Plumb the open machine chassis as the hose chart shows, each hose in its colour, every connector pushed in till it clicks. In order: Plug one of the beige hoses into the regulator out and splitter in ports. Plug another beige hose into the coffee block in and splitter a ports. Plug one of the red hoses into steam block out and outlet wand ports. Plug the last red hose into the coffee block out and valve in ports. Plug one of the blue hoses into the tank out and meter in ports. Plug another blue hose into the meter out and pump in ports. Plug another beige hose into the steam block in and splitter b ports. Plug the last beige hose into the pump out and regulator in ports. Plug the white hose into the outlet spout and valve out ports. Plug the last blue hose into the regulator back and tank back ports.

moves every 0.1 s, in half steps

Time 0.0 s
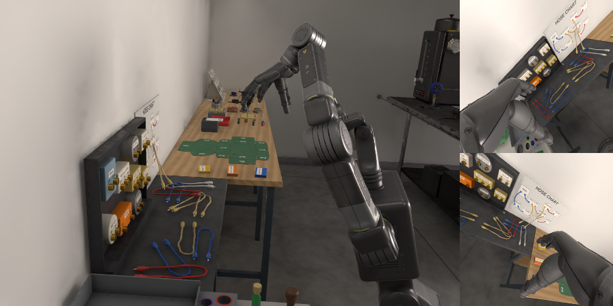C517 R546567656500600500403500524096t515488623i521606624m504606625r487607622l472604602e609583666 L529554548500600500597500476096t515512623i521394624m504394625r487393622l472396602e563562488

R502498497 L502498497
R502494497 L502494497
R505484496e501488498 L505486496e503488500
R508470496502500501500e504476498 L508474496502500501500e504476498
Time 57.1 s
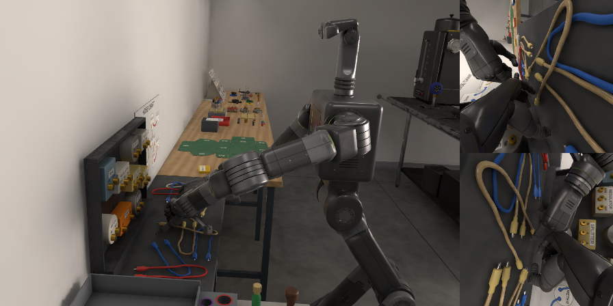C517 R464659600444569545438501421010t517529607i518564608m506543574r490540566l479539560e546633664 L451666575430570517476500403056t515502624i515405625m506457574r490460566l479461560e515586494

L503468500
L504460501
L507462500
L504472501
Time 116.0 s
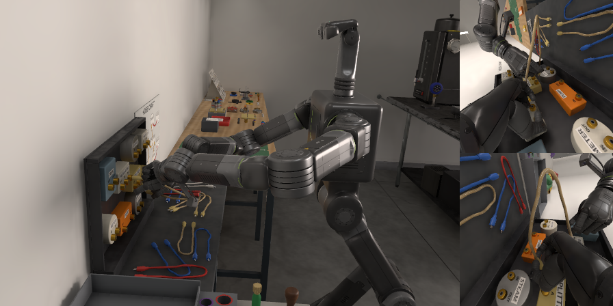C517 R442635565428569501498500400000t518536605i519553607m506545563r490542556l478542551e520611650 L439616531414550511481489402013t518473606i517433608m506456574r490460566l479461559e538573462

R488478499
R486480499
R488490499
R490496503500500500500
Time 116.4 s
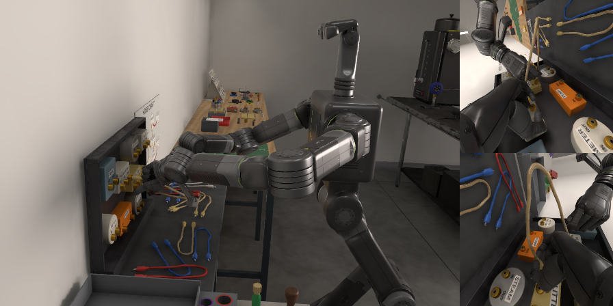C517 R438632564428569501498500400000t518536605i519553607m506545563r490542556l478542551e519608649 L438616531414550511481489402013t518473606i517433608m506456574r490460566l479461559e538573462

R493498502
R495496504
R496494502
R496492505
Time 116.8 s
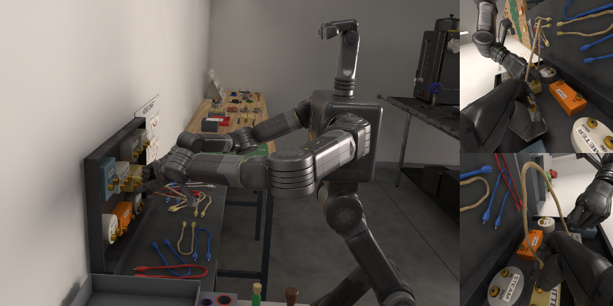C517 R437632564428570501498500400000t518536605i519553607m506545563r490542556l478542551e518607648 L439616531414550511481489402013t518473606i517433608m506456574r490460566l479461559e538573462

R498490506
R498488506
R500486507500502500500
R500488507
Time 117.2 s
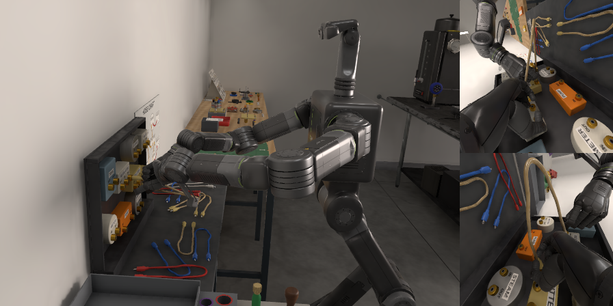C517 R437631565429570502498500400000t518536605i519553607m506545563r490542556l478542551e518607648 L439616531414550511481489402013t518473606i517433608m506456574r490460566l479461559e538573462

R498490506
hold
hold
hold
hold
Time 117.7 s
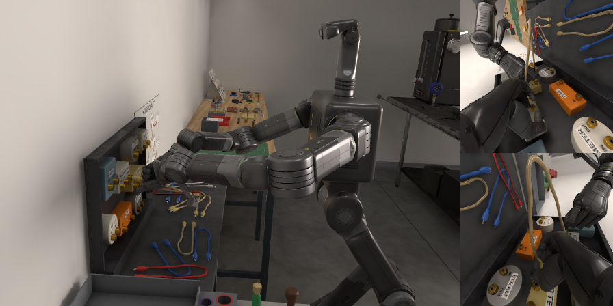C517 R437630565429570502497500400000t518536605i519553607m506545563r490542556l478542551e518607648 L439616531414550511481489402013t518473606i517433608m506456574r490460566l479461559e538573462

R487492508
R478492513499500504500
R471490516
R467492518
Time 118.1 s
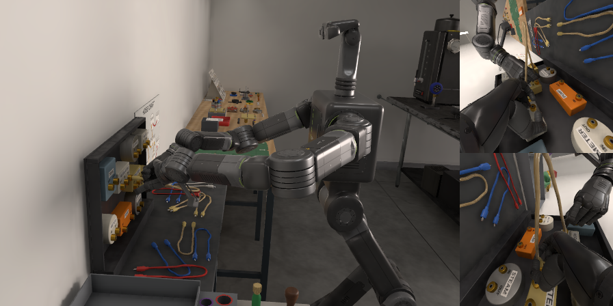C517 R436630566428570501498500400000t519537603i520552605m506545563r490542556l478542551e518606648 L439615531414550511481489402013t518473606i517433608m506456574r490460566l479461559e538573463

hold
Rt500513496i502488495r500501499
R485490506
R493492502499502502500
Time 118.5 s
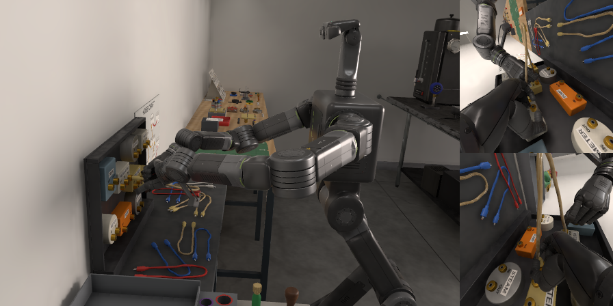C517 R435630566428569501498500400000t519537603i520552605m506545563r490543556l478542551e518606648 L439615531414550511481489402013t518473606i517433608m506456574r490460566l479461559e538573463

R494492501
Ri502487494
hold
hold
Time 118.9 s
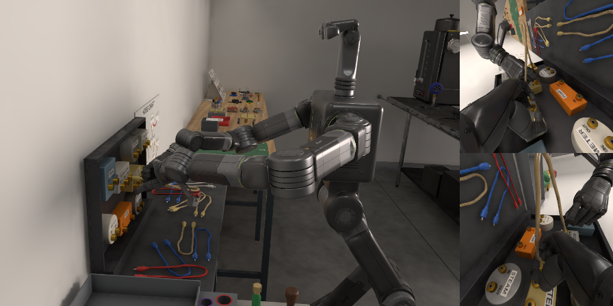C517 R436630566428569501498500400000t519537604i520552606m506545563r490543556l478542551e518606648 L439616531414550511481489402013t518473606i517433608m506456574r490460566l479461559e538573463

hold
R499496504t501514494
R508498503
R508498503
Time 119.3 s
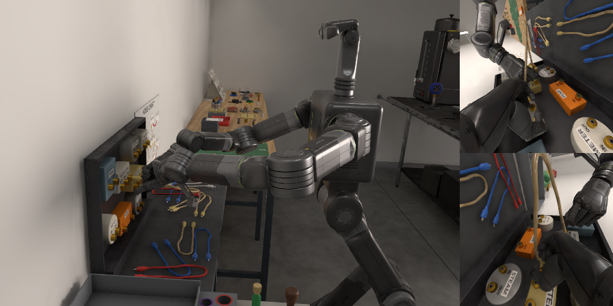C517 R436630566428569502498500400000t518537605i519552607m506545563r490543556l478542551e518607649 L438616531414551511481489402013t518473606i517433608m506456574r490460566l479461559e538573463

Ri503486492
Rt501511495i502490494
R505496504t500506498i501493497m500500499l500500499
hold
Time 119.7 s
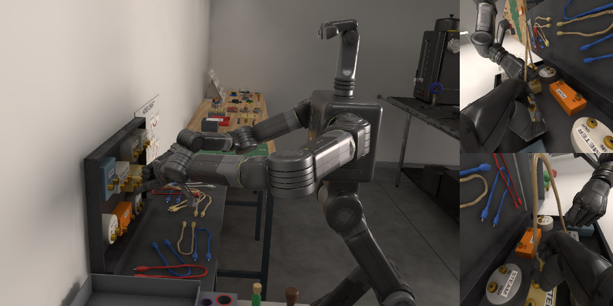C517 R437630566428569502498500400000t517536606i519552608m506545562r490543556l478542551e518607649 L439616531414550511481489402013t518473606i517433608m506456574r490460566l479461559e538573462

hold
Rt501507497l501500500
hold
hold
R500498503
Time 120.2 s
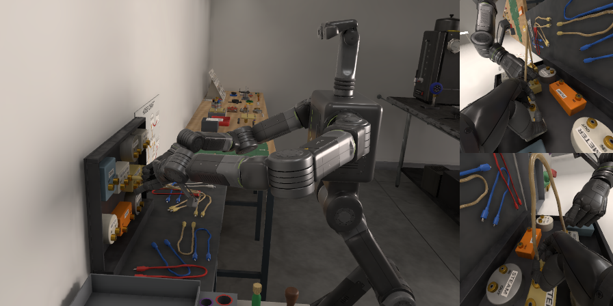C517 R437630566428569502498500400000t517536606i519553608m506545562r490543555l478542550e518607649 L438616531414550511481489402013t518473606i517433608m506456574r490460566l479461559e538573462

R500496500
R500494497501500498500
R498492496
R490494503t501507497m500500501
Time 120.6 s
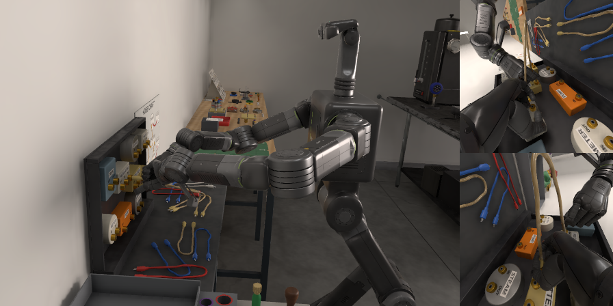C517 R436630565428570502497500400000t518539604i520549607m506545562r490543555l478542550e518606648 L439616531414550511481489402013t518473606i517433608m506456574r490460566l479461559e538573462

R482494507t501506498i501495497
R476494512t501507497i502493496
R471496516t501509497i502492495
R469498515t501510496i502491494
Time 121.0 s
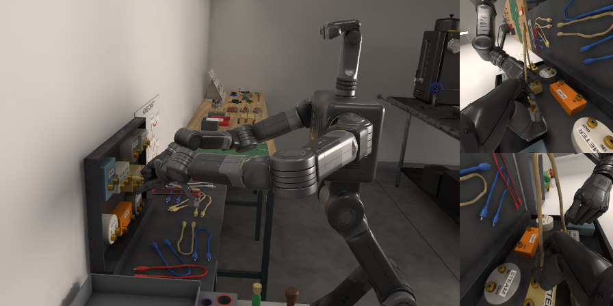C517 R435630565429570501498500400000t518539604i520549606m506545563r490543555l478542550e517605647 L440615530414550511482489402013t518473606i517433608m506456574r490460566l479461559e538573463

R472500511t501512495i502490493
R473500510t501513494i502488492
R474498508
R484492501t502513493i503487491
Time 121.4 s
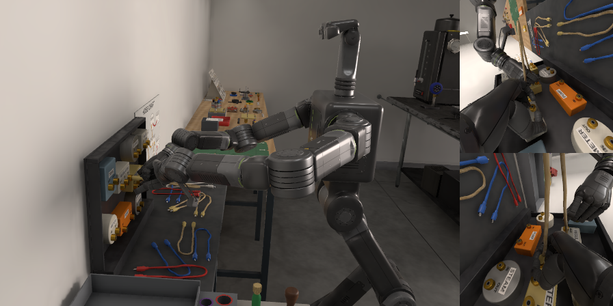C517 R432630566428570502498500400000t518540605i520549607m506546561r490543555l478542550e517605647 L438616531414550511481489402013t518473606i517433608m506456574r490460566l479461559e538573463

R492488504t502514492i503487490
R492486507
R493486510
R492488514
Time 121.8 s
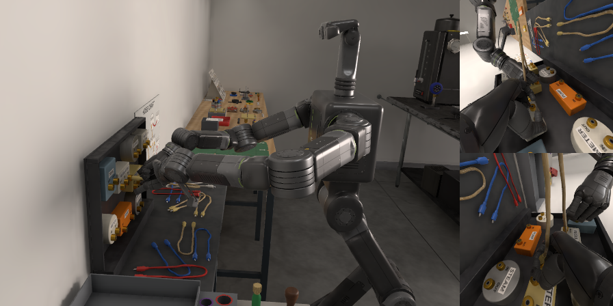C517 R433630566428570502498501400000t518540605i520549607m506546562r490543555l478542550e516604647 L439616530414550511481489402013t518473606i517433608m506456574r490460566l479461559e538573463

R492492514
R490496513
R491498508
R491498506
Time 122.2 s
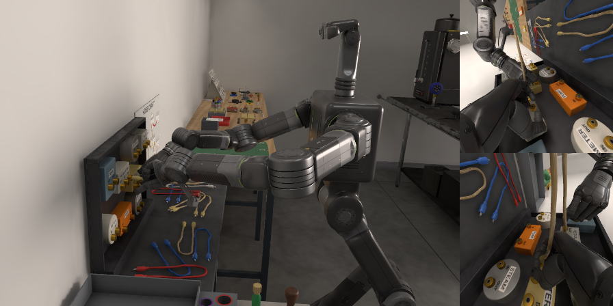C517 R433630567428570502498500400000t518540605i520549607m506546562r490543555l478542550e517604647 L439616531414550511481489402013t518473606i517433608m506456574r490460566l479461559e538573463

R494496501
R506496495
R517494490
R516494492
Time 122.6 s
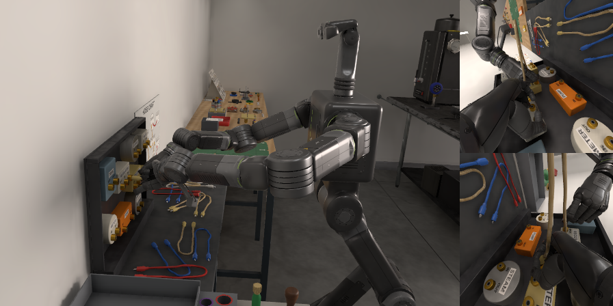C517 R434630566428570502498500400000t518540605i519549607m506545562r490543555l478542550e517605647 L438616531414551511481489402013t518473606i517433608m506456574r490460566l479461559e538573463

Rt502514492
Rt501510495i502490493
Rt501508497i502492495
Rt501508496i502493495
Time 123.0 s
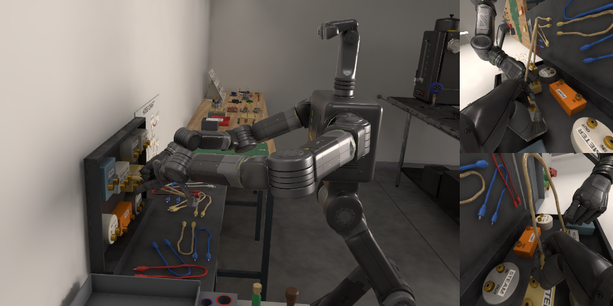C517 R434629565428570502497500400000t518540605i519549608m506545563r490543555l478542550e517605647 L439616531414550511481489402013t518473606i517433608m506456574r490460566l479461559e538573462

hold
hold
R503498502
hold
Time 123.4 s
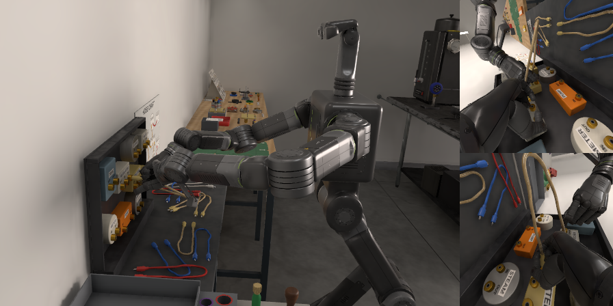C517 R434629565428570502498500400000t518540605i519550608m506545563r490543555l478542550e517605647 L438616531414550511481489402013t518473606i517433608m506456574r490460566l479461559e538573462

Rt501509496
R503498502t501509495i502492494
R519500501
R536502502500502497500t501510495
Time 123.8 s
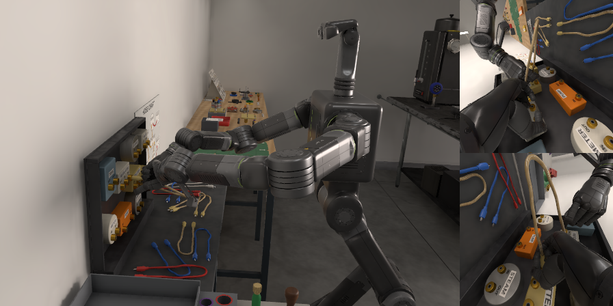C517 R437630565428570502497500400000t518540605i519550608m506545563r490543555l478542550e517606648 L438616531414550511481489402013t518473606i517433608m506456574r490460566l479461559e538573462

R543510502496508489500i502491494
R539516501491514478500t502511494i503490493
R530524500487518473500t502512492i503487490
R523528499487518470500t502514491i503485489
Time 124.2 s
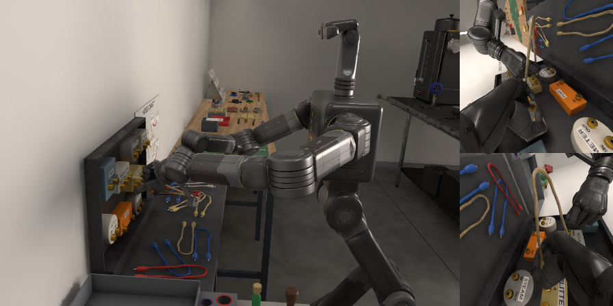C517 R444634565440580504487495401000t518541605i519550608m506545563r490543555l478542550e520610649 L439616531414550511481489402013t518473606i517433608m506456574r490460566l479461559e538573462

R517532500487518470500
R513530502484518471500
R512528501483518473500
R510528500481518471500
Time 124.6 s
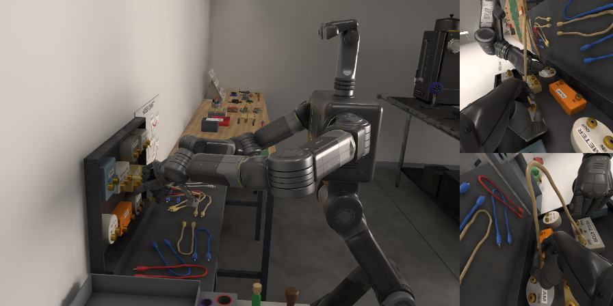C517 R447642565458591501473488405000t518541606i520550608m506545563r490543555l478542550e522613646 L439616531414550511481489402013t518473606i517433608m506456574r490460566l479461559e538573462

R510528497480516473500
R508524499482514477500
R506512499
hold
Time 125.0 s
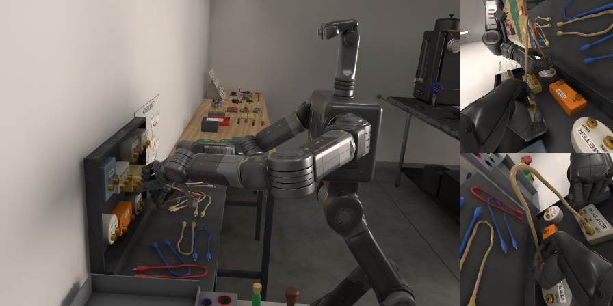C517 R449646564471595495464484408000t518541606i520550608m506545563r490543555l478542550e523616645 L439616531414550511481489402013t518473606i517433608m506456574r490460566l479461559e538573462

R502498501500500500500
R503498502
hold
Rt502509494i502491492m500499502r500499502l500499501
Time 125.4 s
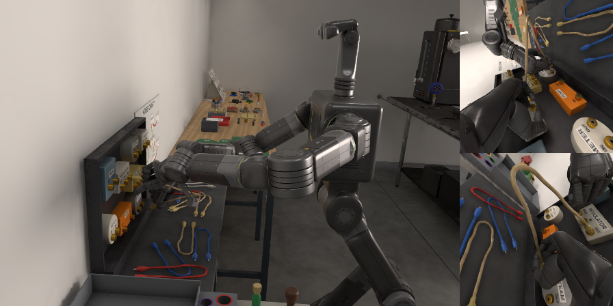C517 R449646564471595495463484408000t518541606i520550608m506545563r490543555l478542550e523616645 L439616531414550511481489402013t518473606i517433608m506456574r490460566l479461559e538573462

Rt500498499i499505498m500499506r500498506l501498505
Rt500489502i498515500m500499509l500499506
Rt500487502i498516501m500499505r500499507l501498507
Rm500500502
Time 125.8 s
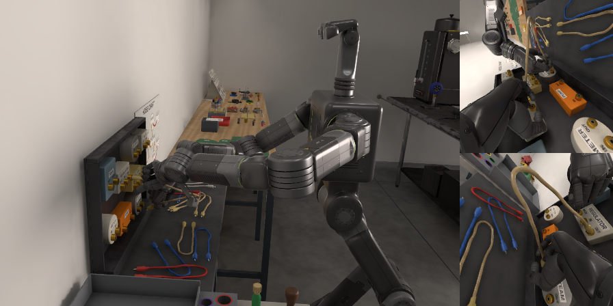C517 R449646564471595495463484408006t518532606i518563607m506544571r490541562l478540557e523616645 L439616531414550511481489402013t518473606i517433608m506456574r490460566l479461559e538573462

Rm500500502r500500504
Ri500501500m500500504r500500502l500500501
Rm500500503
hold
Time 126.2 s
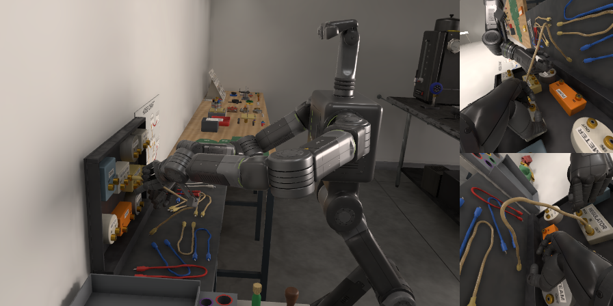C517 R449646564471595495463484408012t518528606i517567608m506543574r490540566l479539560e523616645 L439616531414550511481489402013t518473606i517433608m506456574r490460566l479461559e538573462

hold
hold
hold
hold
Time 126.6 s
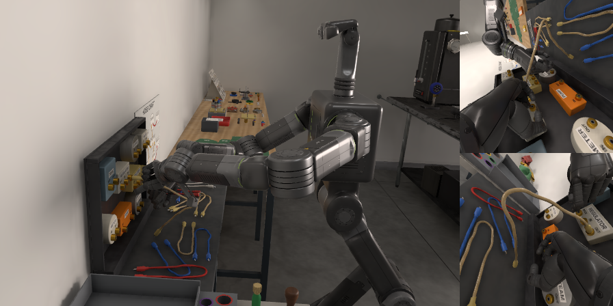C517 R449646564471595495463484408012t518528606i517567608m506544574r490540566l479539560e523616645 L439616531414550511481489402013t518473606i517433608m506456574r490460566l479461559e538573462

hold
hold
hold
R498506503498504499500t500501500i500498500 L514508491
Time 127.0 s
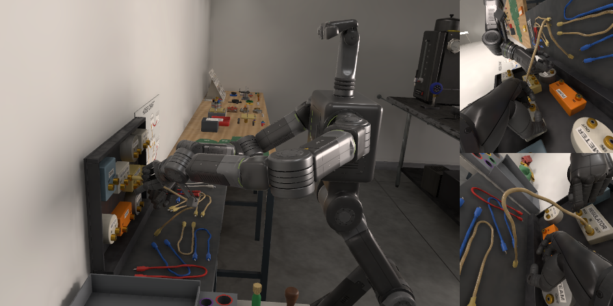C517 R449646564471595495463484408012t518528606i517567608m506544574r490540566l479539560e523616645 L439616531414550511481489402013t518473606i517433608m506456574r490460566l479461559e538573462

R495514504498508496500t500502499i500498499 L530520480
R496518502496512495500t500506498i501494498m500500498r500500498l500501498 L546534472500496500500
R498516503494518491500t500501499i500498499m499500500r500500499l501500500 L558544468500492503500
R498516503493522490500t500504499i500496499m500500498r500500498l501500499 L568554476500488503500
